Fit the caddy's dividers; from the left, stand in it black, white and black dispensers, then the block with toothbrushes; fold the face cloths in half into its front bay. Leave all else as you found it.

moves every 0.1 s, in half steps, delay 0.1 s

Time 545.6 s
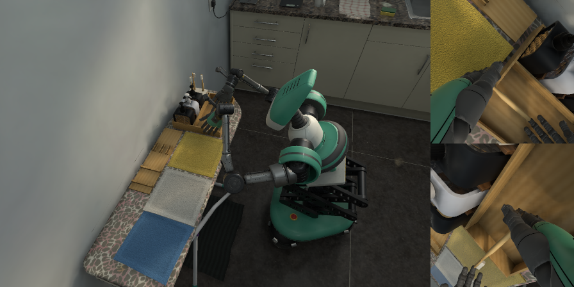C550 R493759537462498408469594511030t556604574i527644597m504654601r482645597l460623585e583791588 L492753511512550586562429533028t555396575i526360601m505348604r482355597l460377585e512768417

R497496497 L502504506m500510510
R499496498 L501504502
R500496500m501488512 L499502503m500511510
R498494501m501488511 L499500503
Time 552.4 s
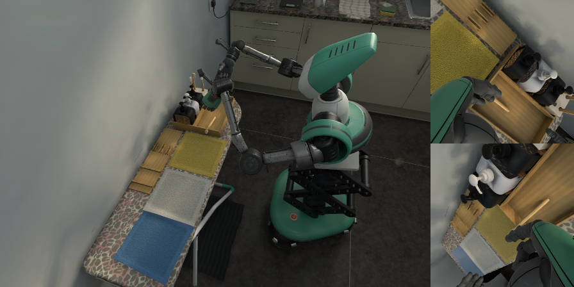C550 R495719542462495407468594508072t515488623i516606623m506544574r490540566l479539560e597737585 L490714505514547587562427529096t516511624i521394624m504393625r487392621l471394601e530733419

hold
Lt500501500
hold
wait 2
Rt500509501i500489502 L501498485495504504500
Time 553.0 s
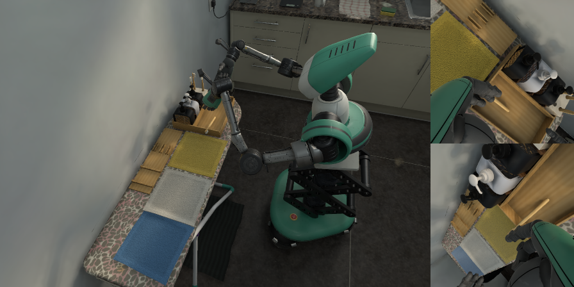C550 R495719542462495407468594508072t515488623i516606623m506544574r490540566l479539560e597737585 L490714505514547587562427530096t515512623i521394624m504393625r487393622l472395602e530733419

Rt500514501i500484502 L503498470492508507500e499484466
Rt499516501i499483501 L503500451487512511500e499476448
Rt499513500i499487500 L505500437481516513500e501468434
Rt500514500i500488500 L506500429478520516500e505460427
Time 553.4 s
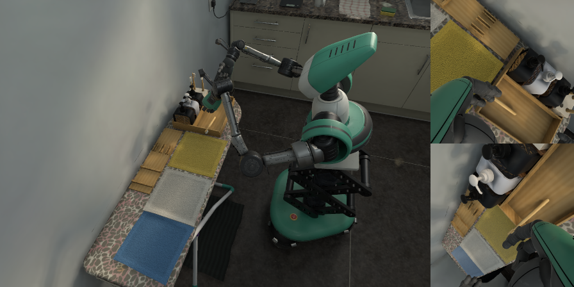C550 R495719542462495407468594508051t515501624i515591625m506544574r490540566l479539560e597737585 L491714500516553584567432530096t515512623i521394624m504393625r487393622l472395602e530730413

Rt500514500i500487500 L505500425476522516500e510464429
Rt500507500i500493500 L506502422476522516500e515472436
Rt500504500i500496500m500500499r500500499l500500499 L506502422476522516500e518472435
Rt500499500i500498500m500500501l501500500 L508502422476524516500e522476438
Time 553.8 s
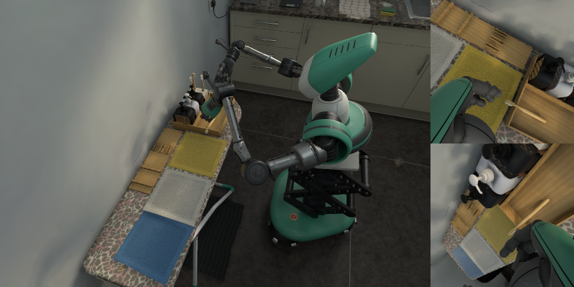C550 R495719542462495407468594508029t515516624i515576625m506543574r490540566l479539560e597737585 L492715484520568571578445530096t515512623i521394624m504393625r487393622l472395602e532723398

Rt500502500i500497500m500500501 L508502422476522516500e524484444
Rt500504500l500500501 L512504420476522516500
Rt500503500i500497500m500500499 L515508419476522516500
Rt501507499i501492499m500500497r500501498l500500498 L517512417476522516500
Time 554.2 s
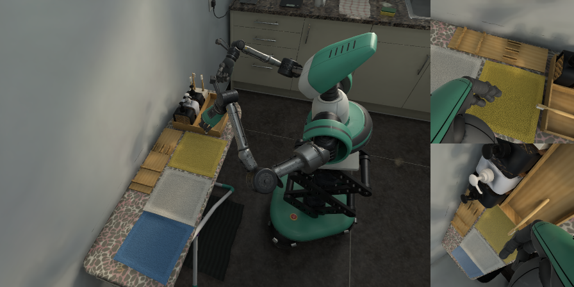C550 R495719542463495407468594508026t515518624i515574625m506543575r490540566l479539559e597737585 L493717467521581555588460524096t515512623i521394624m504393625r487393622l472395602e537720386

Rt500501500i500499500m500500499r500500501l501500500 L518516414476522516500
Ri500502500m500500501r500500501 L522518413476522516500
Rl500500501 L524520412476522516500
L524520412476522516500
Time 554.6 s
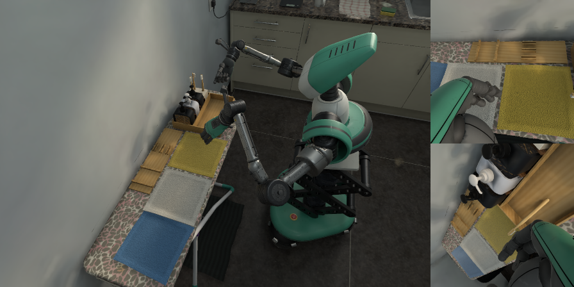C550 R495719542463495407468594508022t515521624i515572625m506543574r490540566l479539560e597737585 L498721446517592534596477513096t515512623i521394624m504393625r487393622l472395602e550719369

L522518413476522516500
L522518413477522518500
L524520412476522516500
L523518417478520516500
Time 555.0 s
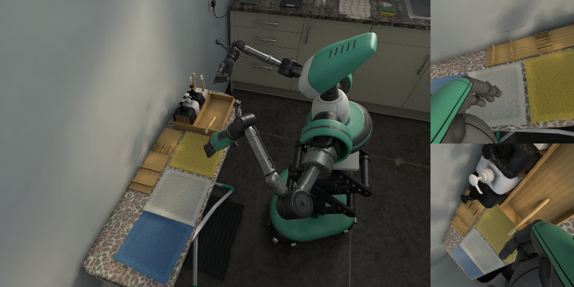C550 R495719542463495407468594508023t515520624i515573625m506543574r490540566l479539560e597737585 L501725429511598518599489502096t515512623i521394624m504393625r487393622l472395602e563715358

L522516425481518513500
L518514439485514511500
L513510456488510508500
L506506475493506504500
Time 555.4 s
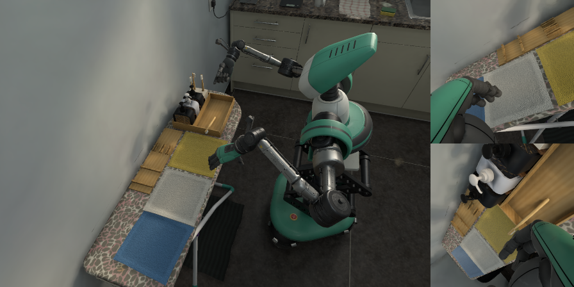C550 R495719542463495407468594508023t515520624i515573625m506543574r490540566l479539560e597737585 L505729413502600503599498490096t515512623i521394624m504393625r487393622l472395602e587704350

hold
hold
hold
hold
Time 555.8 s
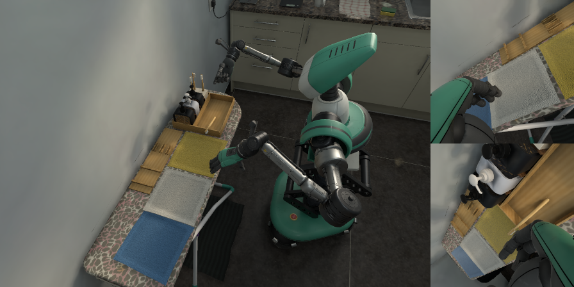C550 R495719542462495407468594508023t515520624i515573625m506543574r490540566l479539560e597737585 L506729409500600500599500487096t515512623i521394624m504393625r487393622l472395602e591702349

hold
R501498497498500501500
R501494489494500500500
R499486477489498499500e497498499
R498478463484494501500e496494499
R499470454477494501500e496494499
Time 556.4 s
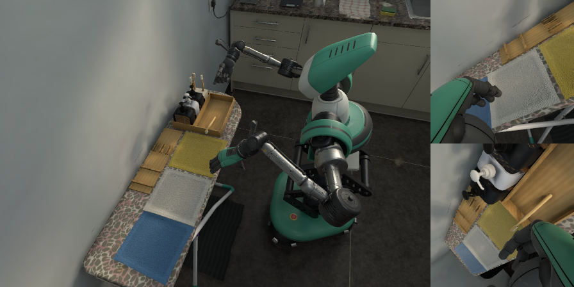C550 R495717539463492407468595504023t515520624i515573625m506543574r490540566l479539560e597737585 L506729409500600500599500487096t515512623i521394624m504393625r487393622l472395602e591702349

R502466442470492499500e495496497
R504458435465492497500e492494496
R506452430460492494500e492494496
R506448429454492490500e491494497
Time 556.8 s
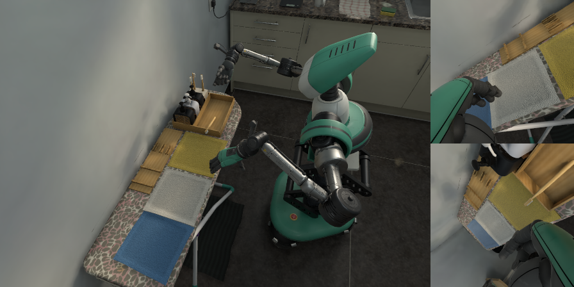C550 R495708526468470410469593480023t515520624i515573625m506543574r490540566l479539560e595735584 L506729409500600500599500487096t515512623i521394624m504393625r487393622l472395602e591702349

R506448429449492485500e490492495
R502448430444492478500e490492495
R500450435442494471500e488490496
R495460441441496463500e488490496
